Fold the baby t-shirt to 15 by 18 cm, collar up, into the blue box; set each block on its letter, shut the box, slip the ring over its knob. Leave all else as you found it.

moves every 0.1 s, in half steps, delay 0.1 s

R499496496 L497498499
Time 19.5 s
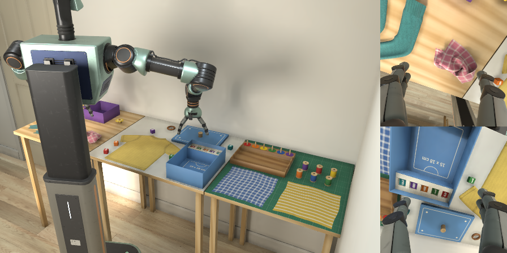C525 R508704662500600500401500513126t500425646i512574647m488574647e518605593 L337712737500600500599500487126t500575645i512426647m488426647e327661658

B501504502
B504515509
B507531517
B510546525
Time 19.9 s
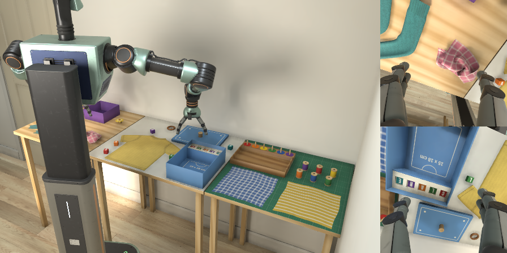C525 R506705664499600500401499511126t500425646i512574647m488574647e516605596 L333711737499600500599501489126t500575645i512426647m488426647e324661658

B512556530
B513559533
B512559533
R504500494 B510551529
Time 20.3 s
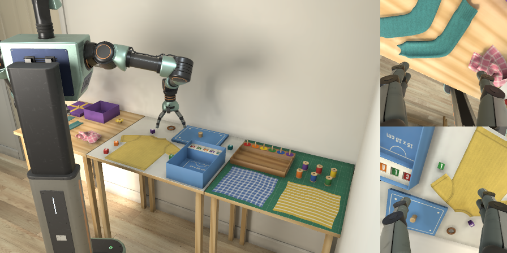C525 R474703684500600500400500502126t500425646i512574647m488574647e495605614 L295712741500600500600500498126t500575645i512426647m488426647e298661661

B509542524
B506528516
B503513508
hold
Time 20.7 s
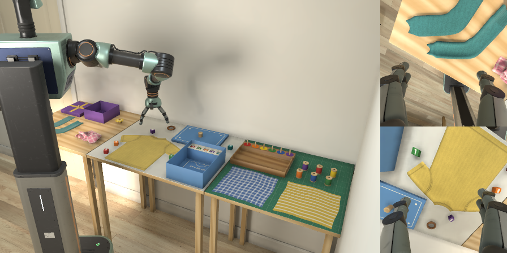C525 R453704694500600500400500496126t500425646i512574647m488574647e476605628 L272712740500600500600500504126t500575645i512426647m488426647e277661660

L508496497
hold
hold
hold
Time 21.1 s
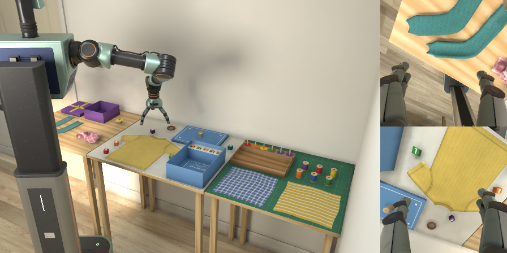C525 R456704694499600500400499496126t500425646i512574647m488574647e475605628 L274711740499600500600501504126t500575645i512426647m488426647e276661660

hold
hold
hold
hold
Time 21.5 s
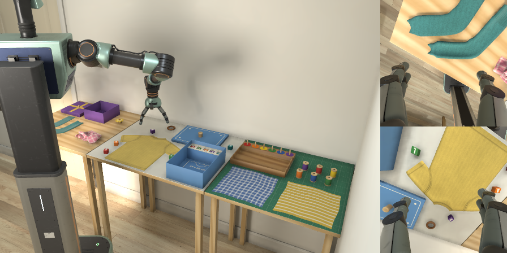C525 R454704694500600500400500496126t500425646i512574647m488574647e475605628 L273712740500600500600500504126t500575645i512426647m488426647e276661660

hold
R492496501t500507500i500493500m500493500
R483496506t500512500i500488500m500488500
R475498513t500511500i500489500m500489500
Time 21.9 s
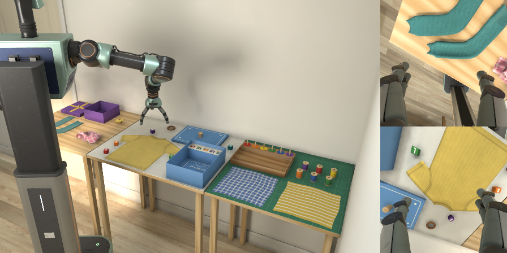C525 R454704694500600500400500496123t500429646i512569647m488569647e475607627 L273712740500600500600500504126t500575645i512426647m488426647e276661660

R470502517t500509499i500490499m500490499
R465504521t500507500i500489500m500489500
R460506525500498500500t500506500i500489500m500489500
R457508528t500506500i500488500m500488500
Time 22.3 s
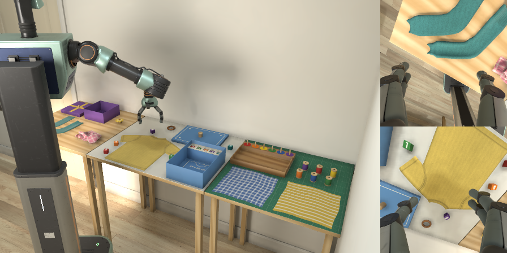C525 R448705699500600500400500496096t500441646i512555647m488555647e468627623 L273712740500600500600500504126t500575645i512426647m488426647e276661660

R455512529t500507500i500489500m500489500
R455512529t500507500i500489500m500489500
R456514526t500508500i500488500m500488500
R458516525500498500500t500509500i500488500m500488500
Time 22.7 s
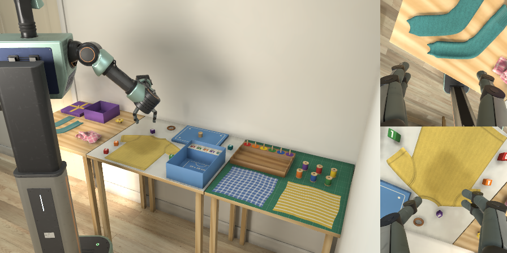C525 R440707704499600500400499495077t500448646i512543647m488543647e455646626 L273712740500600500600500504126t500575645i512426647m488426647e276661660

R458518525t500509500i500489500m500489500
R461518522t500509500i500495500m500495500
R461520522t500510500i500496500m500496500
R463520522501498497500t500512500
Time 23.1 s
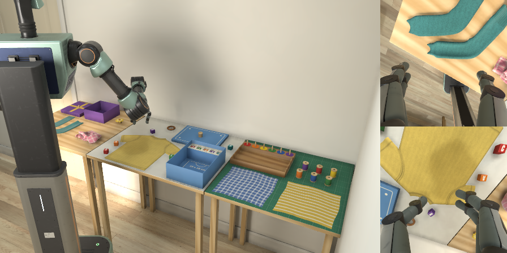C525 R431712710499600500400499494053t500460646i512531647m488531647e441657631 L273712740500600500600500504126t500575645i512426647m488426647e276661660

R462522520t500505499i500494499m500494499
R464522519t500503500i500499500m500499500
R464522519t500502500
R466524518
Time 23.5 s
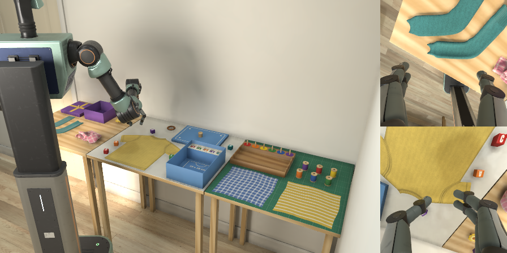C525 R424717715500600500400500494042t500468646i512527647m488527647e430663635 L273712740500600500600500504126t500575645i512426647m488426647e276661660

R467524516500498500500t500502500i500501500m500501500
R467526516
R467526516
R469530513
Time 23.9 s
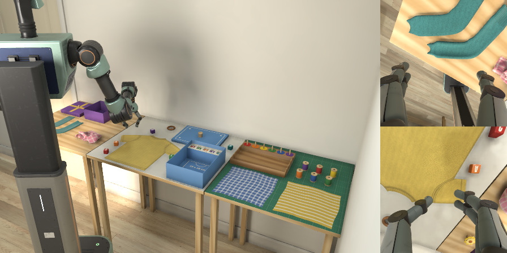C525 R417723719500600499400500493041t500470646i512528647m488528647e420666639 L273712740500600500600500504126t500575645i512426647m488426647e276661660

R471532513
R474534511
R476536511
R479534507
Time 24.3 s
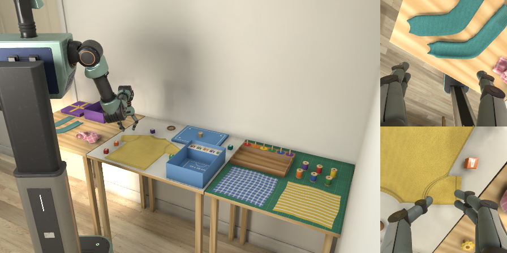C525 R411730722500600499400500493041t500470646i512528647m488528647e412668642 L273712740500600500600500504126t500575645i512426647m488426647e276661660

R484528508
R487522505
R491516503
hold
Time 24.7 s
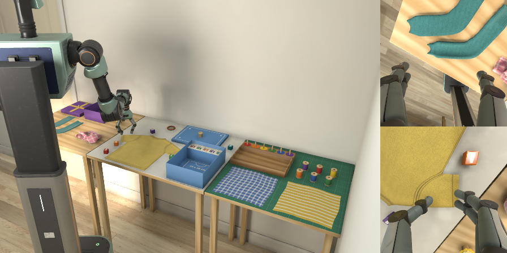C525 R408736723500600500400500493041t500470646i512528647m488528647e408668644 L273712740500600500600500504126t500575645i512426647m488426647e276661660

hold
hold
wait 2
R501498496
hold
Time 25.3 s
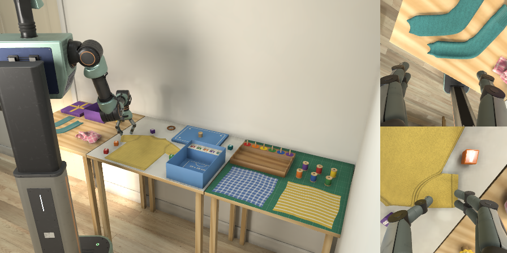C525 R408736724500600500400500493041t500470646i512528647m488528647e407668645 L273712740500600500600500504126t500575645i512426647m488426647e276661660

hold
R499496498
hold
R499498498
R499504498
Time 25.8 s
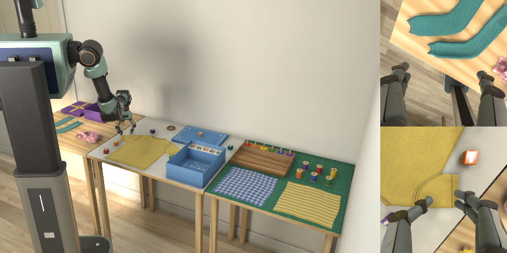C525 R408736723500600500400500493041t500470646i512528647m488528647e407668644 L273712740500600500600500504126t500575645i512426647m488426647e276661660

R499508498
R499508498
R499508498
R499508498
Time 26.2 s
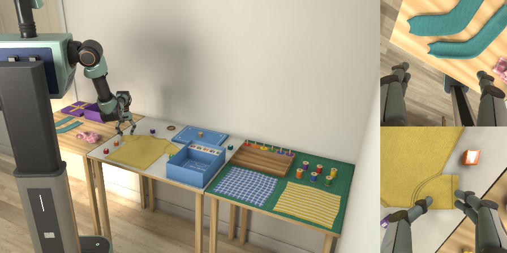C525 R408738723500600500400500493041t500470646i512528647m488528647e407668645 L273712740500600500600500504126t500575645i512426647m488426647e276661660

R499510498
R499510498
R500510500
R500508500
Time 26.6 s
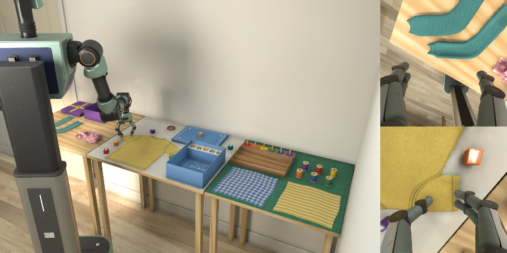C525 R408740723500600500400500493041t500470646i512528647m488528647e407668645 L273712740500600500600500504126t500575645i512426647m488426647e276661660

R499508498
R499510498
R499510498
R501510497
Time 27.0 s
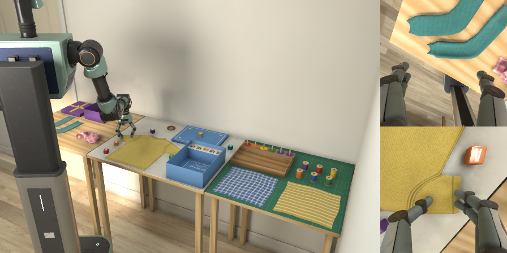C525 R408742724500600500400500493041t500470646i512528647m488528647e406668646 L273712740500600500600500504126t500575645i512426647m488426647e276661660

R501508497
R499504498
R499498498
hold
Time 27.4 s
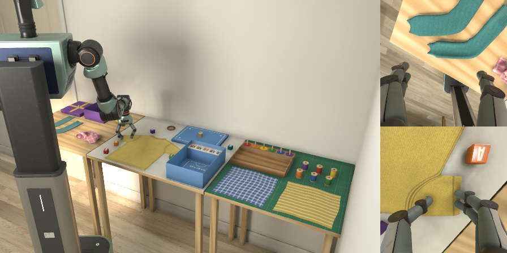C525 R408744724500600500400500493041t500470646i512528647m488528647e406668646 L273712740500600500600500504126t500575645i512426647m488426647e276661660

hold
hold
hold
hold
hold
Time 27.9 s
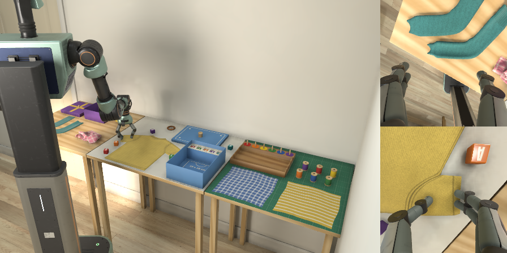C525 R408744724500600500400500493041t500470646i512528647m488528647e406668646 L273712740500600500600500504126t500575645i512426647m488426647e276661660

R501502497
R499504498
R501504497
hold
R501504497
R501504497500500500500
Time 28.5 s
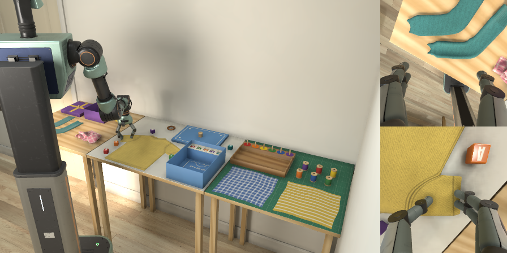C525 R408744724500600500400500493041t500470646i512528646m488528646e406668646 L273712740500600500600500504126t500575645i512426647m488426647e276661660

hold
Ri500501500
Rt500505500i500495500m500496500
R503504497m500495500
R506504498t500505500
R508504497t500505500i500495500m500495500
R508504497t500505500m500496500
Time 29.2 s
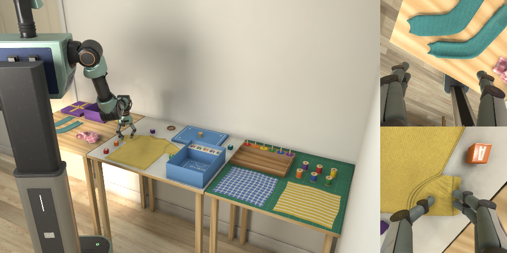C525 R408744724500600500400500493034t500474646i512525646m488525646e407668646 L273712740500600500600500504126t500575645i512426647m488426647e276661660

R508504497t500505500i500496500m500496500
R508504497t500505500i500496500m500496500
R508504497t500505500i500496500m500496500
R508504497t500505500i500496500m500496500
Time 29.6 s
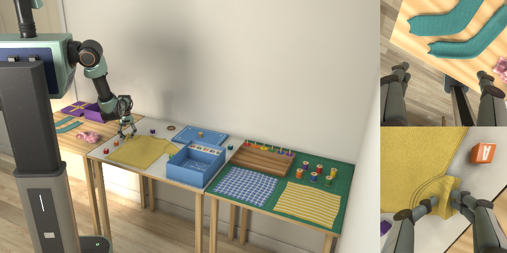C525 R410744724500600500400500493023t500480645i512520646m488520646e408668646 L273712740500600500600500504126t500575645i512426647m488426647e276661660

R505504496t500505500i500496500m500496500
R505504496t500505500i500496500
R505504496t500505500i500496500m500496500
R505504496t500504500i500496500
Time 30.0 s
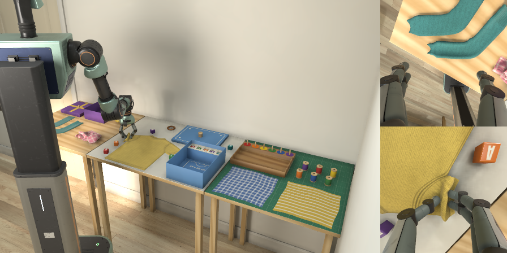C525 R411744724500600500400500493013t500486645i512515646m488516646e408667646 L273712740500600500600500504126t500575645i512426647m488426647e276661660

R503504497t500504501i500496501m500497501
Rt500504501i500496501m500497501
Rt500505500i500496500m500496500
R501506496t500506500i500495500m500495500
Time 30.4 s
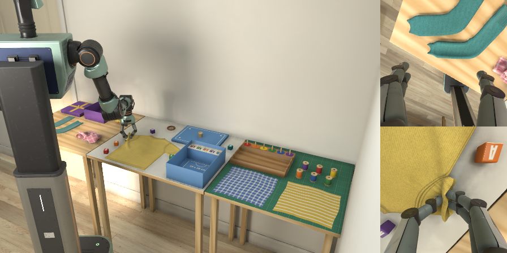C525 R412744724500600500400500493004t500490646i512511647m488513647e409667646 L273712740500600500600500504126t500575645i512426647m488426647e276661660

Rt500506500i500494500m500495500
Rt500501500m500495500
Rt500500499i500493499m500494499
Ri500498499m500493499
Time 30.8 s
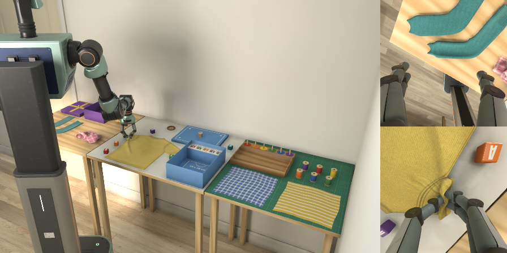C525 R412744724500600500400500493000t500493647i512509648m488510648e409667646 L273712740500600500600500504126t500575645i512426647m488426647e276661660

Rm500493499
Rt500503499i500497499m500498499
Rt500512495i500490496m500492496
Rt500521489i500483492m500485492
R504502494498502501500t500526485i500479490m500480490
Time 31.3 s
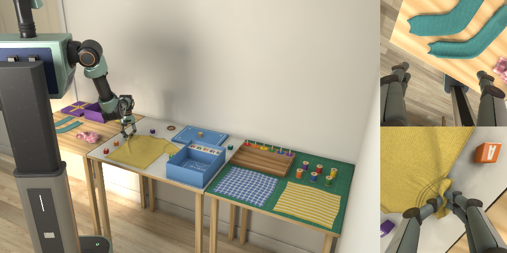C525 R411744724500600500400500493000t500491646i512507647m488507647e409667646 L273712740500600500600500504126t500575645i512426647m488426647e276661660

R504496494499504503500i500480490
R506486494499506503500
R508478493499508504500
R510472492500510506500
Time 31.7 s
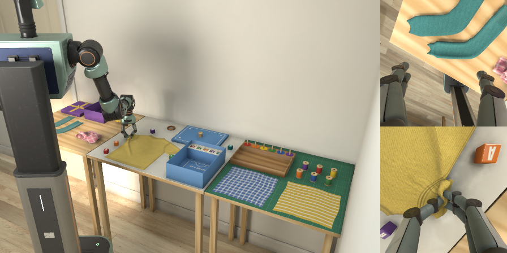C525 R412743724499600500400499495000t500493646i512506647m488506646e410667646 L273712740500600500600500504126t500575645i512426647m488426647e276661660

R514472491500512506500
R516472492500514506500
R516476490500514506500
R516478490501516508500
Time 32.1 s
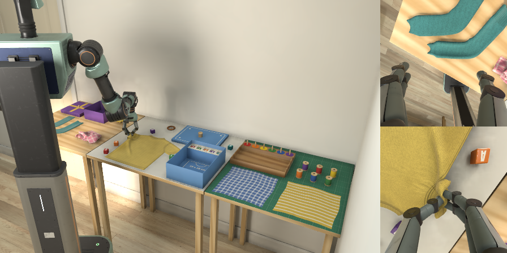C525 R414738722495600500400495502000t500493646i512506647m488506646e415667644 L273712740500600500600500504126t500575645i512426647m488426647e276661660

R515478488501518508500
R519478487501520508500
R521480486501520508500
R521482486501520510500
